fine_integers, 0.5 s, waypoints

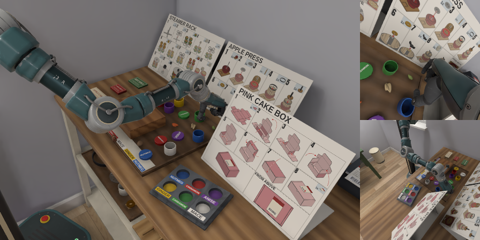R 552 -562 81, -1 0 -100, 88 -47 -1, 30, tips 16 15 109, 16 77 109, 6 43 74, -10 40 66, -21 39 60. Base. Camera -353 -976 812, 68 42 -60, 53 -85 1
55161,-56232,8110,-26875,-16200,88,3040,1633,1492,10911,1621,7745,10929,636,4319,7422,-992,4026,6595,-2135,3886,5956,0,0,0

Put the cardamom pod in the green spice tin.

57782,-57004,6830,-28505,-13318,166,1792,1639,2284,10703,1770,6782,10786,637,4320,7433,-993,4028,6616,-2112,3889,5962,-20,-16,-1
